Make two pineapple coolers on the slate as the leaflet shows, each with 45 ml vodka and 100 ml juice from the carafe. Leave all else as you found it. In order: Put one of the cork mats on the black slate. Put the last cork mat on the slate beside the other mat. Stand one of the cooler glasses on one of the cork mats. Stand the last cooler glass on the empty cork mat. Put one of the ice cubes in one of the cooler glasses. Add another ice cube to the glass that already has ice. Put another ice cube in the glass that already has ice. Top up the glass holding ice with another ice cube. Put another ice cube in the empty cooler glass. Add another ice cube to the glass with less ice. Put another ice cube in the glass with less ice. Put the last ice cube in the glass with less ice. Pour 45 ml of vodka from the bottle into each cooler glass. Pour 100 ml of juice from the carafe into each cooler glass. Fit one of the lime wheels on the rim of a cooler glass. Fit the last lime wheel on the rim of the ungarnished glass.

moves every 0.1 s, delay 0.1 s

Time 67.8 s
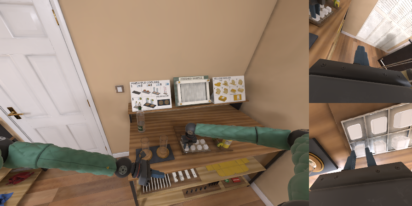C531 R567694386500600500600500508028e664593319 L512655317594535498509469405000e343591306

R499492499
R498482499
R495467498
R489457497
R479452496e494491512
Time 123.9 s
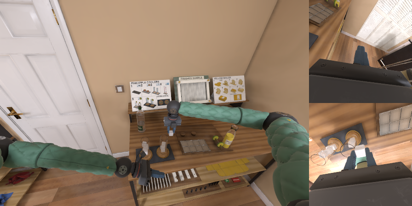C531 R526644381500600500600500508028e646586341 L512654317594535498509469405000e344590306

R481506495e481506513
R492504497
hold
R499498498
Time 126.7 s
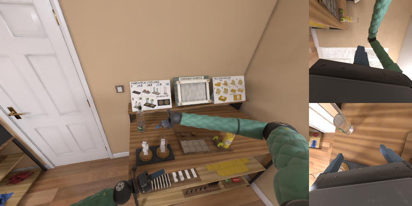C531 R514660415454576546582517554110e650597334 L512649320592492539498401483000e349656244

R485504511514491509500
R481505512514490509500
R477506513514490509500
R474508514514491509500
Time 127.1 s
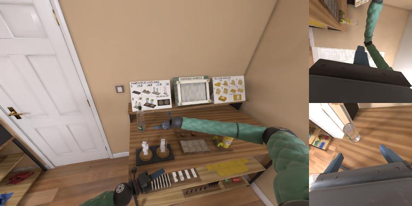C531 R508662421438559552571514569110e649603332 L512648321590491543495401489000e350658241

R469510515514490509500
R466511515514490509500
R466511515513491508500
R468511513512492508500
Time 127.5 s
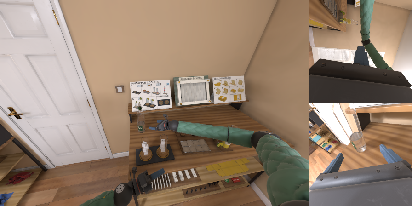C531 R495667428424539551558507581110e641613335 L512648321590491543495401488000e350658241

R476506509509494506500
R487503503506497504500
R495499500
hold
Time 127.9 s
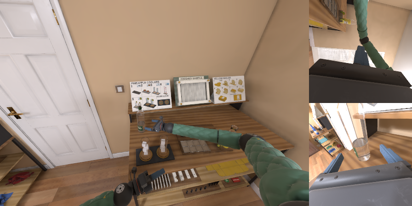C531 R485670432416525548550500587110e632621337 L512648320590491543495401488000e351658240

R499497499500500500500
R499499499
hold
R499499499
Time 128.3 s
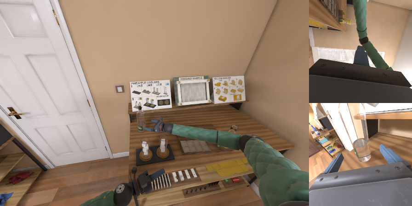C531 R485670433416524548550500587110e631621337 L512648320590491543495401488000e350658241

hold
hold
L499498498
R500498498 L498497497
hold
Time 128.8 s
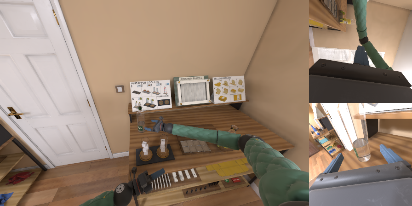C531 R485670433416524548550500587110e631621337 L512648320590491543495401488000e350658241

hold
hold
R492498502
R484498506
R472498512
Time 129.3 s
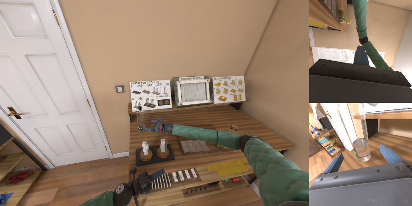C531 R484670433416524548550500587110e631622338 L512648320590491543495401488000e350658241

R464499516
R461499518
R463498519
R472498514
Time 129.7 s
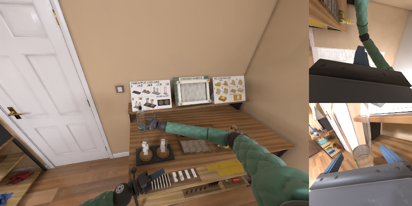C531 R470670440416524548549500587110e618623346 L512648320590491543495401489000e350658240

R481497509501500500460
R490498504500500500460
R495498501500500500460 L501499498
R499498500500500500460
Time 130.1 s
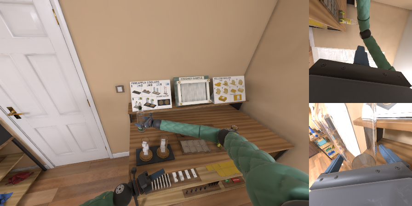C531 R461670445415524548549500587095e609623350 L512648320590491543495401488000e350658240

hold
hold
hold
hold
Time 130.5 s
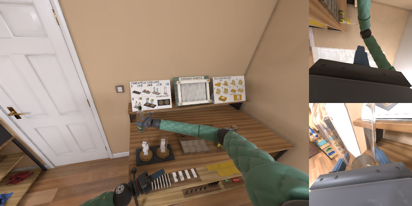C531 R461670446416524548549500587074e608622351 L512648320590491543495401488000e350658240

hold
R500492498 L499500501498499498500
R500484498 L498501504496498496500
R503473496503500499500 L498502508493496493500
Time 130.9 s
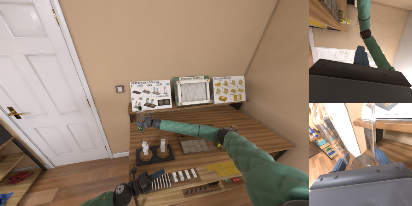C531 R461670445416524548549500587074e609622351 L512648320589490544494401490000e351659239

R508468493506499498500 L497503511490494490500
R511476490509499496500 L496505513488493488500
R513487491513498495500 L495506515487493487500
R513497489514497495500 L495506516487493487500
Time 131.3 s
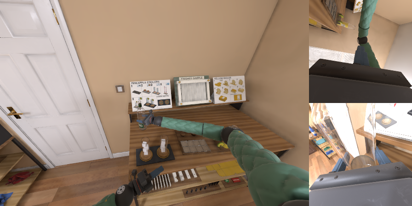C531 R464660443416524549549491587074e615619349 L511650325584485552481402503000e361669226

R514499490514498494500 L495506517487492488500
R515500489514498493500 L495507517487492488500
R515499488514498494500 L494507516487492487500
R515498487514498494500 L494506515487492487500
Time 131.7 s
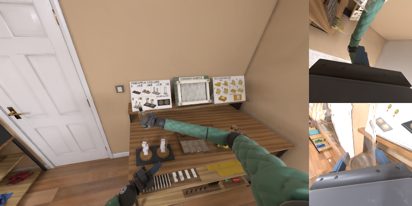C531 R470660439417521551543468584074e620624343 L508653333575482564462409519000e374678214

R515499487514498494500 L495506515487492488500
R515498488514497494500 L494507516487492487500
R514499489513497494500 L494507515487493488500
R515499488514498493500 L494507515487493488500
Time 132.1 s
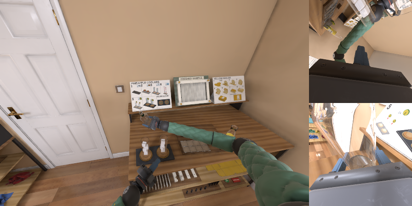C531 R477661435417518552537447576074e626628337 L506657341564482575443424530000e389685205

R515499488515498493500 L494507516487492487500
R514499488514498494500 L494507515487492487500
R515499488514498494500 L494507514487492488500
R515500488515498494500 L494508514487492488500
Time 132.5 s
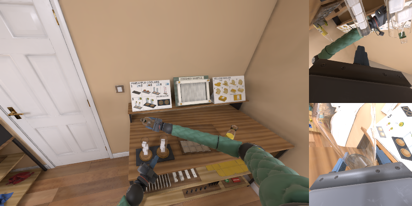C531 R483662430417515553528429564074e631631330 L503660348552487584427443537000e403689199

R514499488514497494500 L494508514487493488500
R514498488514498493500 L494508515487493487500
R513496490514498494500 L494508515487492487500
R507496493513499495500 L494508514487492488500
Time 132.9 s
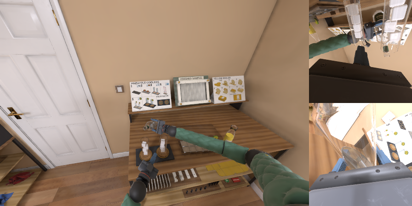C531 R490662426416512553518414548074e636635322 L501665355541496591414465537000e418692197

R502494497512500496500 L495508514487493488500
R499491500511500496500 L494508513488493488500
R499490501510500496500 L494507512489493489500
R499488500510500496500 L496505508491495492500
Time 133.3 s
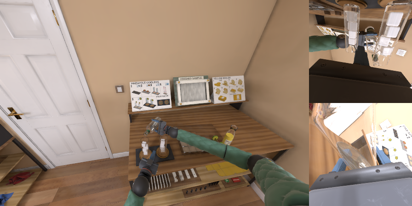C531 R492661425416508554511406532074e636639318 L498669362531507595406489532000e433693196

R500488499509500497500 L498502505494497495500
R500487499508500497500
R499488499507500498500 L499499499
R499488499507500498500
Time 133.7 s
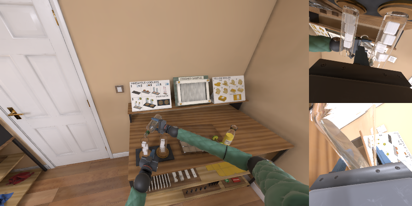C531 R492657425417505555507402519074e636640317 L498671365527514595404500527000e440694197

R499490499505500498500
R499492499503500499500
hold
hold
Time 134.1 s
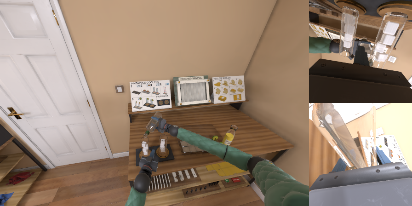C531 R492654425417503555504401513074e636640316 L498671365527514595404500527000e440694197

hold
R499493499503500499500
R499490499505500498500
R499489499506500498500
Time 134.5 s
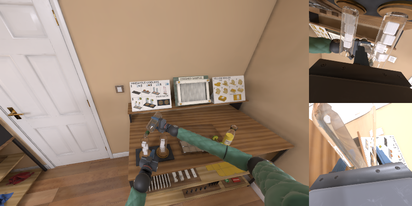C531 R492654425417503555504401511074e636641316 L498671365527514595404500527000e440694197

R500489499505500498500
R500490498504500499500
R499491498504500499500
R499493498504500499500
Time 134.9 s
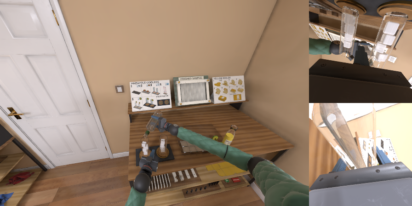C531 R492650425417501556502400505074e636641316 L498671365527514595404500527000e440694197

R499493499503500499500
R499493499503500499500
hold
R499495498
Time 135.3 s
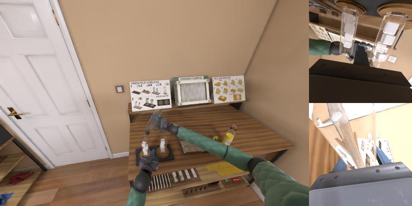C531 R492649425417500556500400500074e636641316 L498671365527514595404500527000e440694197

R499495498501500500500
hold
R499496499501500499500
hold
